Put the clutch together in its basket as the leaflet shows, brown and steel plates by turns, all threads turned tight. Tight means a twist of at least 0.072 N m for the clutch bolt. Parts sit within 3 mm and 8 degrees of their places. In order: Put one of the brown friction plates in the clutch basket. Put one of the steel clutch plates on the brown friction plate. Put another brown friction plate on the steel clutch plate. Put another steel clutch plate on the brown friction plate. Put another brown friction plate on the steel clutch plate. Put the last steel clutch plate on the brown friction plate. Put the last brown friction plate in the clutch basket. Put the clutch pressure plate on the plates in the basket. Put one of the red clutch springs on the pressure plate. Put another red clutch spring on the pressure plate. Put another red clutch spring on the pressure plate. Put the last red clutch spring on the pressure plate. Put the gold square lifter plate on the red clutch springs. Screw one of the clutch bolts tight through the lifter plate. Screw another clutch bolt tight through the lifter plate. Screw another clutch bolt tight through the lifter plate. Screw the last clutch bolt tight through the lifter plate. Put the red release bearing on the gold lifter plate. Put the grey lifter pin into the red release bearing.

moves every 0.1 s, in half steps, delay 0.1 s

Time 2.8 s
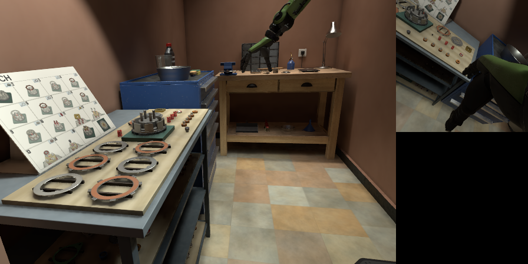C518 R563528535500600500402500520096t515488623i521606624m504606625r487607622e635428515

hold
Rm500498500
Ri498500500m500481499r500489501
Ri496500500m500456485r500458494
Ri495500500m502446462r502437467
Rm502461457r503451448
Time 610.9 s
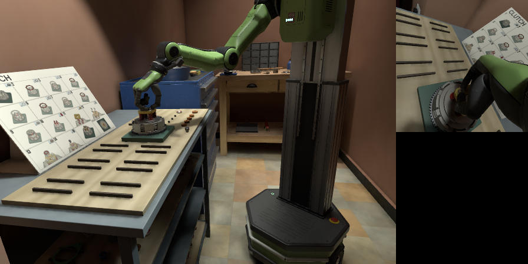C518 R453554463500600500417500444002t517533607i519556608m506543574r490541565e528515525

Rt501502499i500497499m500500497r500500497
Rm500500497r500500497
Rt500503498i500496498m500500497
Rt500502498i500497498m500500497r500500497
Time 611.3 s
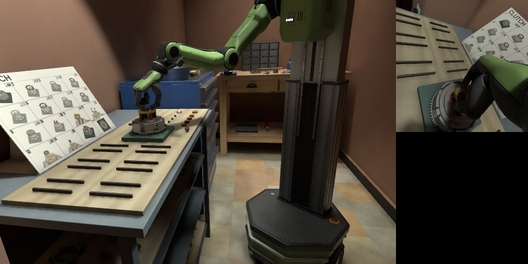C518 R453554463500600500417500444001t518534607i519556608m506543570r490541561e528515525

Rm500500497r500501498
Rt501503498i501496498
Rm500501498r500501498
Rt501504498i501495497m500501498r500501498
Rt501505497i501494497m500501498
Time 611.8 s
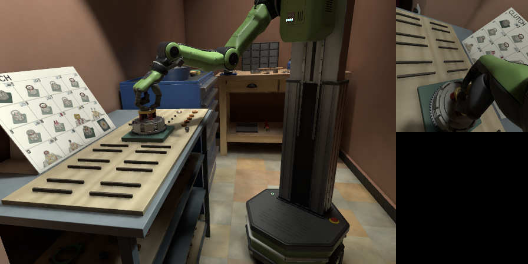C518 R453554463500600500417500444001t518534606i519556608m506544566r490542558e528515525

Rt500506497i501493496m500501498r500501499
hold
Rt501506497
hold
hold
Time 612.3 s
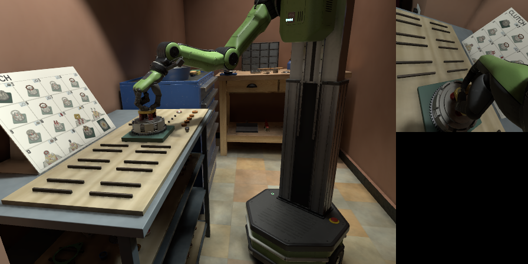C518 R453554463500600500417500444001t517534606i519555608m506545563r490543556e528515525

Rt501505498i501496498m500500501r500500501
Rt500499500i500504500m500500502r500499502
Rt499498500i501505500m500500503
Rt497498500i504503500r500499502
Rt493500499i506500500m500500502r500500502
Rt491502500i507497500m500500502r500500502
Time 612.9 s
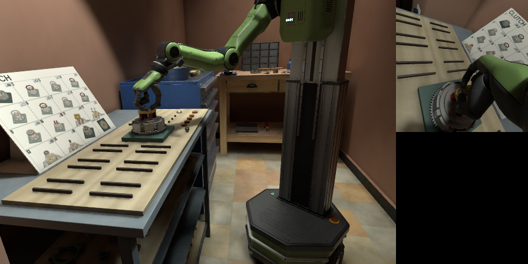C518 R453554462500600500417500444006t515532607i522559608m506545566r490542559e528515525

Rt494503500i505496500r500500502
Rt499505499i500495499m500500502
Rt504508498i496492497
Rt507510497i495490496r500500501
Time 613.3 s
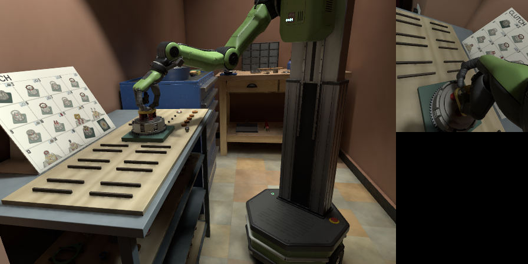C518 R453554463500600500417500444000t508536606i526554607m506545568r490542561e528515525

Rt507506498i496493497
hold
Rt507506497
Rt508506497m500500501
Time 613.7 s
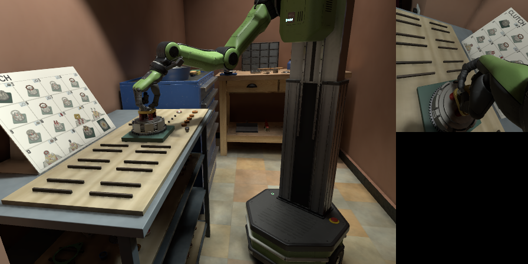C518 R453554463500600500417500444000t510537607i524553608m506545569r490542562e528515525

Rt508506496
Ri497494495
Rt508507496
Rt509508496
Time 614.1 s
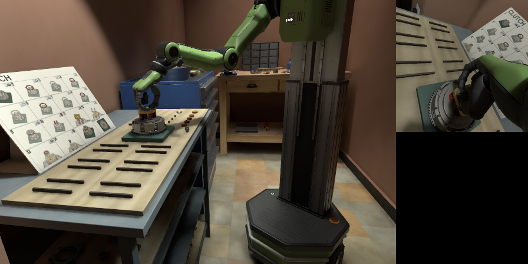C518 R453554463500600500417500444000t512536606i523553608m506545570r490542562e528515525

Ri498493496r500500501
Rt506498500i497502500
Rt505497499i498505500
Rt504497499i499506500
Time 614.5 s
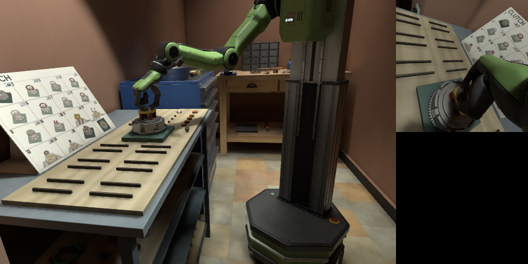C518 R453554463500600500417500444001t516534607i519555608m506545570r490542563e527515525

Rt500498499i502504500
Rt494500500i505501500
Rt491502500i508497500
Rt491503500i507496500
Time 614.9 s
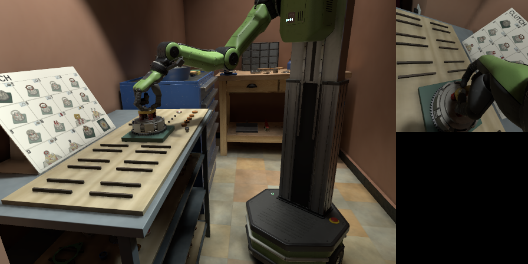C518 R453554462500600500417500444006t514532606i522560608m506545570r490542563e528515525

Rt496504500i503495500
Rt502506499i498493498
Rt506509497i494491496
Rt508507498i495492496
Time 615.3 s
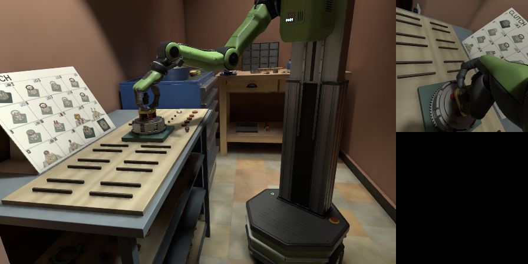C518 R453554463500600500417500444000t509537606i526552607m506545570r490542563e528515525

hold
Ri497493496
Rt507507496
hold
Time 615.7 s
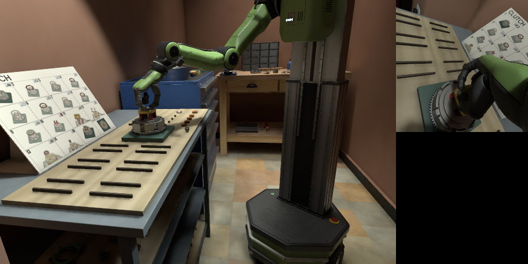C518 R453554463500600500417500444000t512536607i524553608m506545570r490542563e528515525

Rt507508495i497493495
hold
Rt506509495
Rt505509495
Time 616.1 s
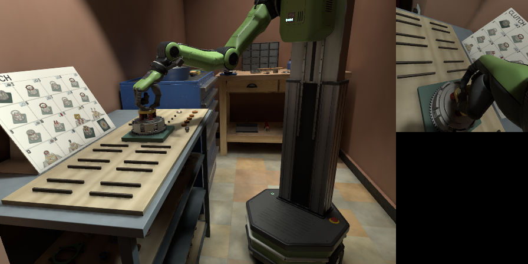C518 R453554463500600500417500444000t516534607i520554609m506545570r490542563e528515525

Rt502500499i499501499
Rt502499499i499503499
Rt501498499i498505499
Rt500498499i500504500
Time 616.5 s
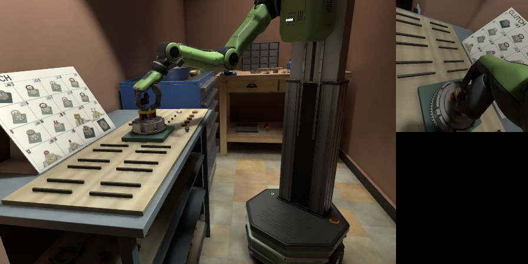C518 R453554463500600500417500444003t518533606i519557608m506545570r490542563e528515525

Rt496499500i504502500
Rt492501500i508499500
Rt490502500i508497500
Rt493503500i504496500
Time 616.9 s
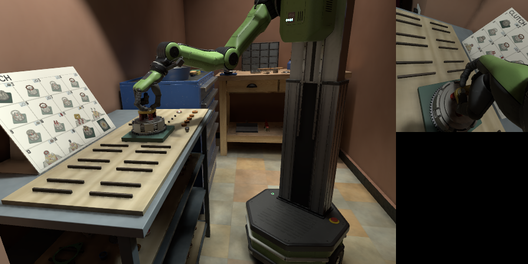C518 R453554463500600500417500444005t512532606i525559608m506545570r490542563e528515525

Rt499505499i499494499
Rt505509498i495491497
Rt507510497i494490496
Rt507506498i496493497
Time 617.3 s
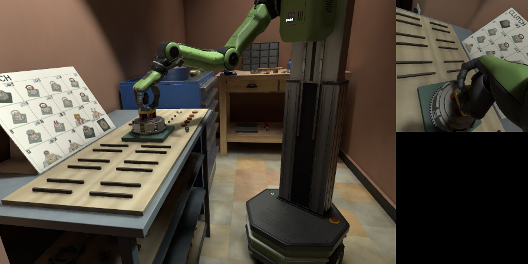C518 R453554463500600500417500444000t509537606i524553608m506545570r490542563e528515525

Ri498493496
Rt507506497i499494496
Rt507506496i497493495
Rt507506496
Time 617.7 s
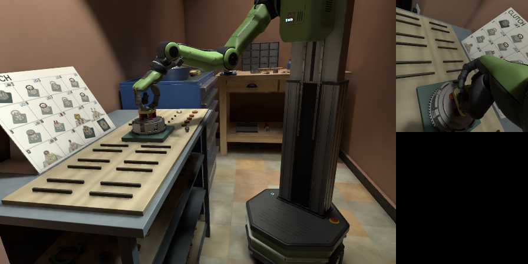C518 R453554463500600500417500444000t511537606i524553608m506545570r490542563e528515525

Rt508506496i498493495
Rt508507496
hold
Rt508507496
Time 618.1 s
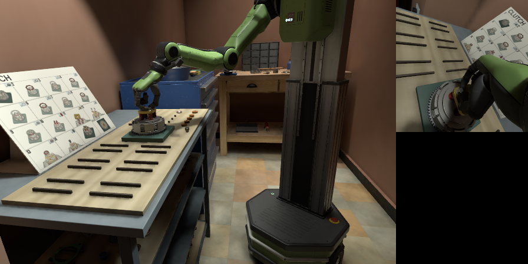C518 R452554463500600500417500444000t513536606i520554608m506545570r490542563e527515525

Rt505497500i498503500
Rt506496500i498506500
Rt504496500i498506500
Rt499498500i502504500
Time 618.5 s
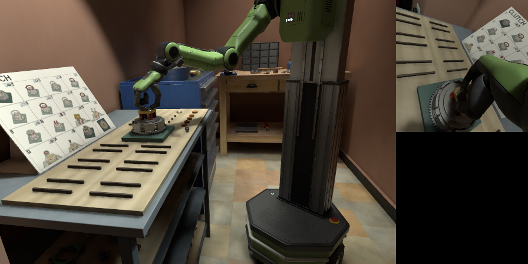C518 R453554463500600500417500444004t517533606i519558608m506545570r490542563e528515525

Rt494500500i506500500
Rt491502500i509497500
Rt491503500
R498500501t497504499i501495499
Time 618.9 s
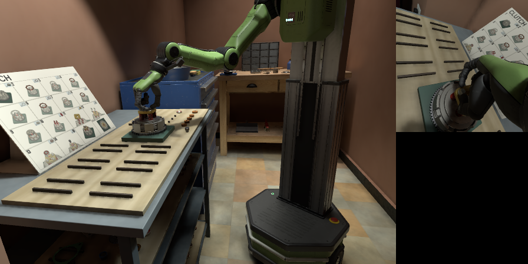C518 R453554463500600500417500444004t510533606i526558608m506545570r490542563e528515525

Rt503507499i496492498
R500500500t507510497i495490496
Rt507507498i496493497
Rt507506498
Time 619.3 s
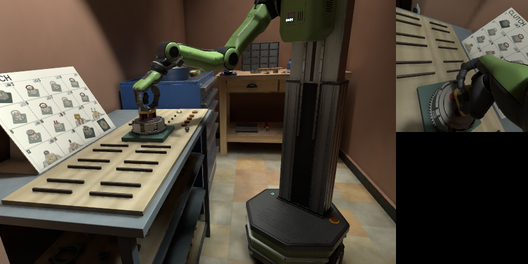C518 R453554463500600500417500444000t510537606i526552607m506545570r490542563e528515525

Rt507506497
R502502499
Rt507507496i496493495
hold
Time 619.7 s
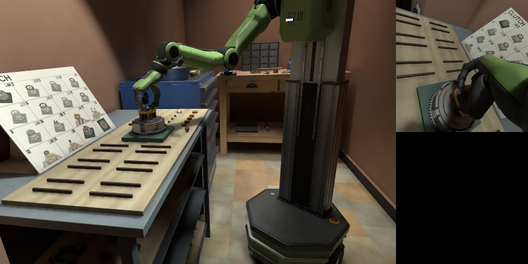C518 R453554463500600500417500444000t513536607i523554608m506545570r490542563e528515525

Rt507508495i497493495
Ri499493496
Rt506509495
Rt503500499i500501500
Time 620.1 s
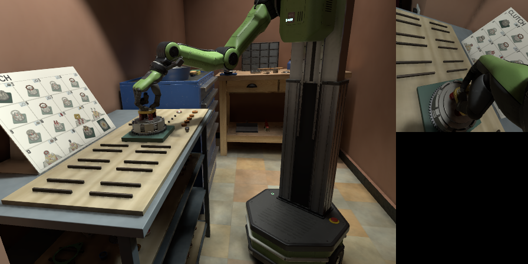C518 R453554463500600500417500444000t515534607i519554608m506545570r490542563e528515525

Rt503499499i499504500
Rt503498499i499506500
Rt500498500i501504500
Rt495499500i505501500
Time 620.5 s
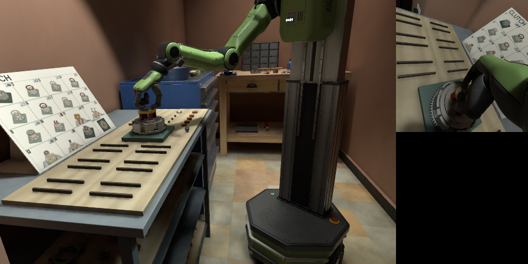C518 R453554463500600500417500444005t518532606i518559608m506545570r490542563e528515525

Rt491501500i508498500
Rt491502500i508496500
Rt495503500i503496500
Rt501506499i498494498
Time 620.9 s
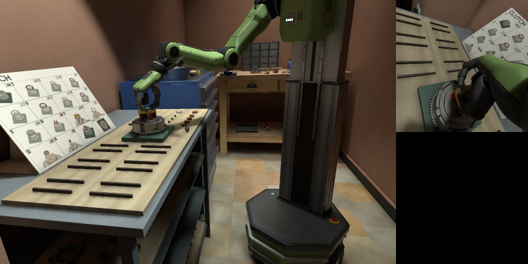C518 R453554463500600500417500444003t508533606i527557608m506545570r490542563e528515525

Rt506509497i495491496
Rt507510497i495491496
Rt507506498i496493497
hold
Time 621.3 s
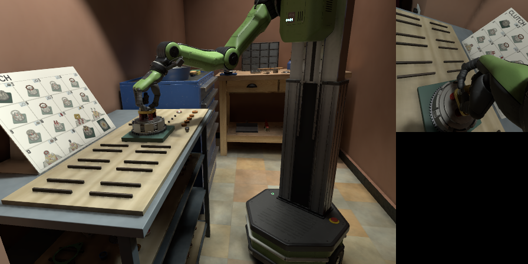C518 R453554463500600500417500444000t510537607i525553608m506545570r490542563e528515525

Rt507507496
Ri497493495
Rt507508495
Ri497493495
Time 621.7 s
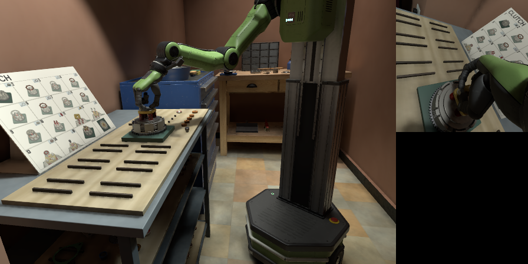C518 R453554463500600500417500444000t513535607i523554608m506545570r490542563e528515525

Rt506509495
hold
Rt505509495
Rt502499499i498503499
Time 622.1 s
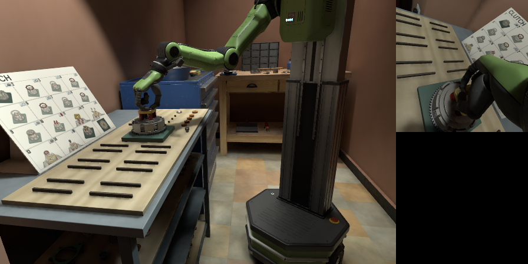C518 R453554463500600500417500444001t517534607i520554608m506545570r490542563e528515525

Rt502498499i498505500
Rt500498499
Rt497499500i503503500
Rt492500500i506500500
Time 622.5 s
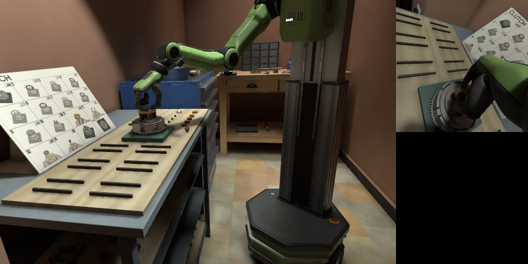C518 R453554463500600500417500444005t518532606i519559608m506545570r490542563e528515525

Rt490502500i508497499
Ri505496500
Rt499505499i501494499
Rt504508498i496492497
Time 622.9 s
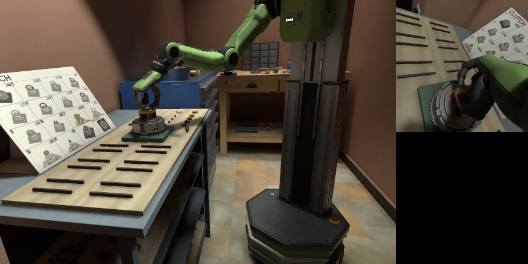C518 R453554463500600500417500444002t508534606i527556608m506545570r490542563e528515525

Rt507510497i495490496
Rt507506499i496493497
Rt507506498
Rt507506497
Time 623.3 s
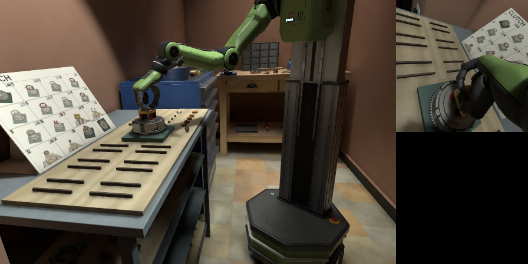C518 R453554463500600500417500444000t510537607i526552608m506545570r490542563e528515525

Rt507506496i495493495
Rt507507496
Rt507508496i496493495
Rt507509495i499493495
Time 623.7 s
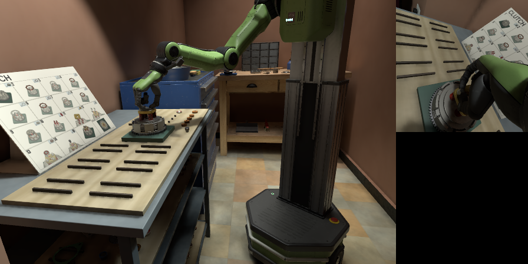C518 R453554463500600500417500444000t514535607i521554609m506545570r490542563e528515525

hold
hold
Rt502499499i499501499
Ri498504499
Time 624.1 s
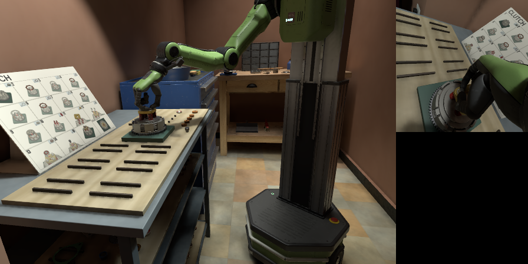C518 R453554463500600500417500444001t517534607i520555608m506545570r490542563e528515525

Rt501498500i498505500
Rt498498500i501504500
Rt494500500i505501500
Rt491501500i509498500
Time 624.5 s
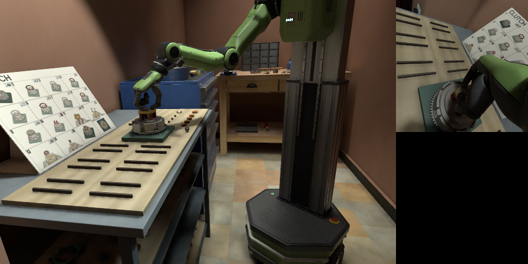C518 R453554463500600500417500444006t515532606i520560608m506545570r490542563e528515525

Rt491502500i507496500
Rt496503500i503495500
Rt502507499i498493498
Rt507510497i495491496
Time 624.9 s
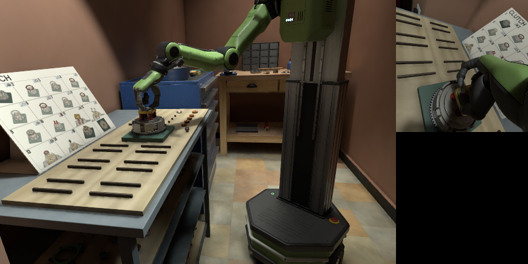C518 R453554463500600500417500444000t509536606i526554607m506545570r490542563e528515525

Rt508507497i495492496
hold
hold
Rt507507497
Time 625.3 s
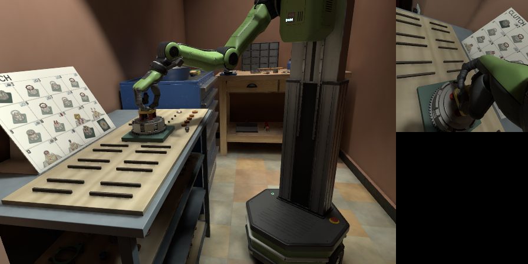C518 R453554463500600500417500444000t511536607i525553608m506545570r490542563e528515525

Rt507507496
Ri496493495
Rt507508495
Rt507509495
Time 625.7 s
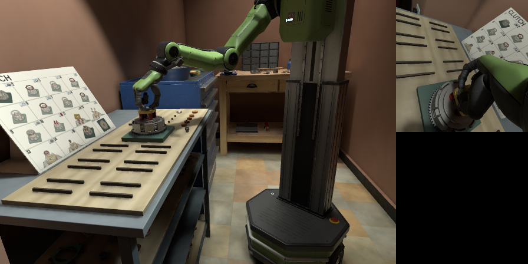C518 R453554463500600500417500444000t514535607i523554608m506545570r490542563e528515525

Ri498493496
Rt503500499i497501500
Rt502499499i498503500
Rt502498499i499505500
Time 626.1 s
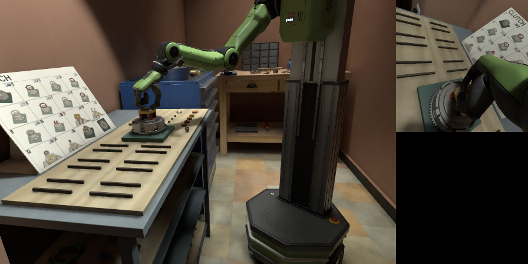C518 R453554463500600500417500444002t517534607i519555608m506545570r490542563e528515525

Rt500498499i501504499
Rt496499500i504502500
Rt491501500i507499500
Rt490502500i508497500
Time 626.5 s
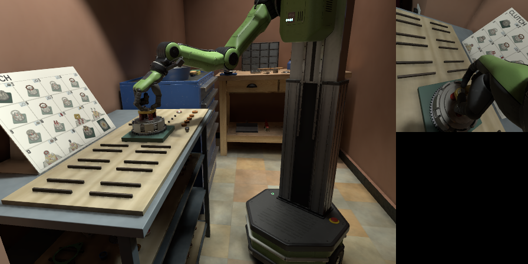C518 R453554463500600500417500444006t516532606i521560608m506545570r490542563e528515525

Rt493503500i504496500
Rt500505499i500494498
Rt505509498i495491497
Rt507510497i494490496
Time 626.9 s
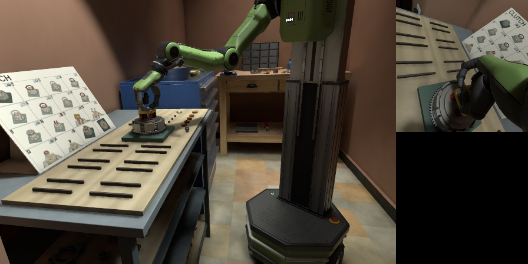C518 R453554463500600500417500444000t509536606i526554607m506545570r490542563e528515525

Rt507506498i496493497
Ri497493496
Rt507506497
Rt507506496
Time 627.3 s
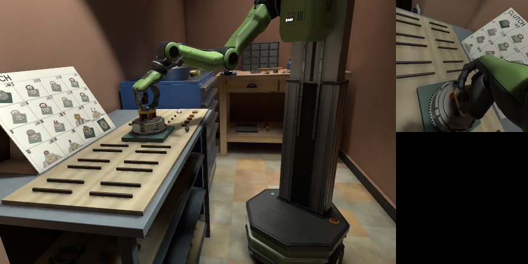C518 R453554463500600500417500444000t511537607i523553608m506545570r490542563e528515525

Rt508506496i498493495
Rt508507496
Rt508507496i498493495
Rt508507496
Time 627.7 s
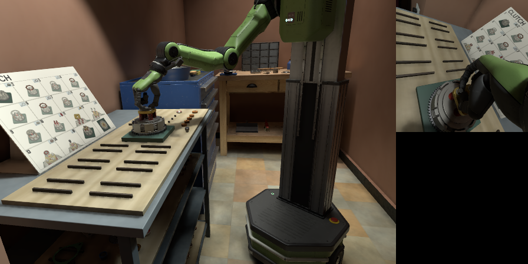C518 R453554463500600500417500444000t513537606i521553608m506545570r490542563e527515525

hold
Rt505498500i500503500
Rt504497500i499506500
Rt503496500i499506500
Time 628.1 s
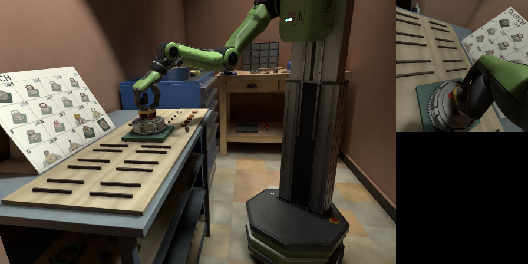C518 R453554463500600500417500444001t516534606i519555608m506545570r490542563e527515525

Rt499498499i502503500
Rt494500499i506500500
Rt491502500i509497500
Rt492503500
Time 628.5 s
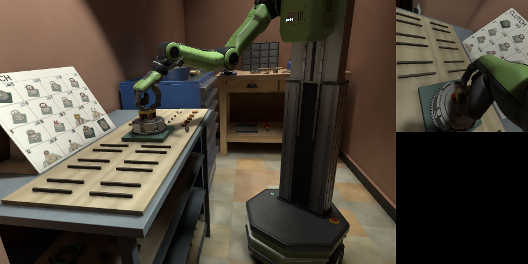C518 R453554462500600500417500444005t513532606i523559608m506545570r490542563e528515525

Rt497504500i501495500
Rt503507499i497492498
Rt507510497i495490496
Rt508507498i496493496
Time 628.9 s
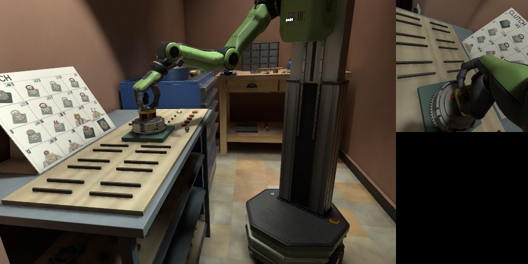C518 R453554463500600500417500444000t509537606i525552607m506545570r490542563e528515525

Ri496494496
Rt507506497
hold
Rt507507496
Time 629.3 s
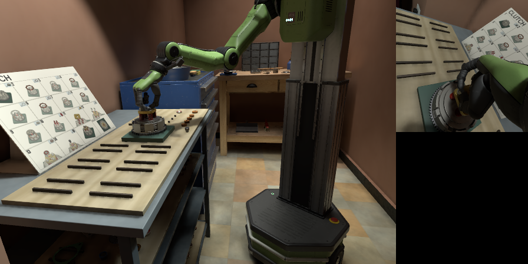C518 R453554463500600500417500444000t512536607i525553608m506545570r490542563e528515525

hold
Rt508508495i496494495
hold
hold
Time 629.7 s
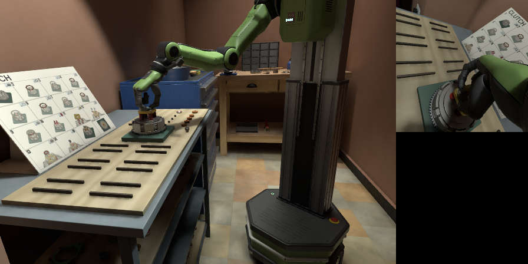C518 R453554463500600500417500444000t514535607i523554608m506545570r490542563e528515525

Rt503499500i497501500
Rt502498499i496504500
Rt502498499i497505500
Rt499498499i500504499
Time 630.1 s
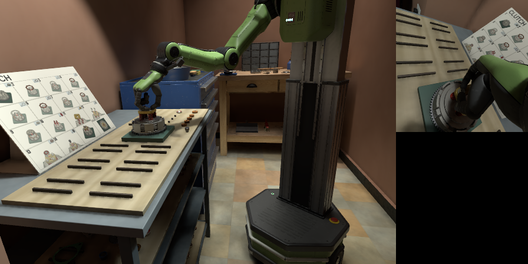C518 R453554463500600500417500444003t518533607i519557608m506545570r490542563e528515525

Rt495500500i505501500
Rt491501500i508498500
Rt491502500i508497500
Rt495503500i503496500
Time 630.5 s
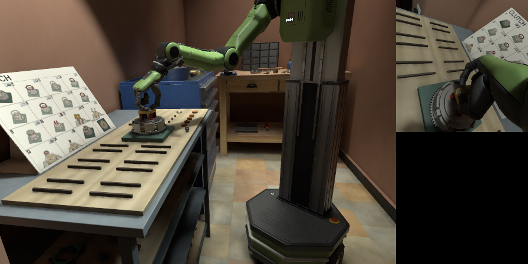C518 R453554463500600500417500444004t511532606i525558608m506545570r490542563e528515525

Rt501506499i498494498
Rt506509498i495491497
Rt507510497i495491496
Rt507506498
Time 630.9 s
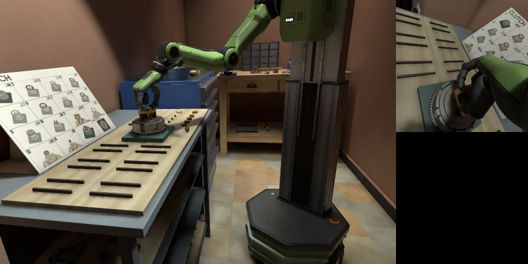C518 R453554463500600500417500444000t510537606i525553607m506545570r490542563e528515525

hold
Rt507506497i497493496
Rt508506496i497493495
hold
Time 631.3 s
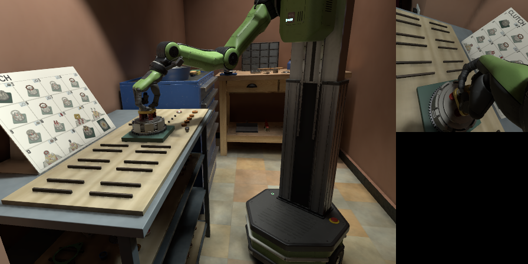C518 R453554463500600500417500444000t511537607i524553608m506545570r490542563e528515525

Ri497493495
Rt508507496
hold
Rt508508496i500493496
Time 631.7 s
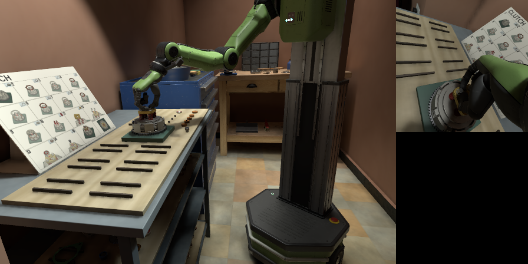C518 R453554463500600500417500444000t512536606i520554608m506545570r490542563e527515525

Rt506498500i499503500
Rt506496500i498506500
Rt505496500i499506500
Rt499498499i503503500
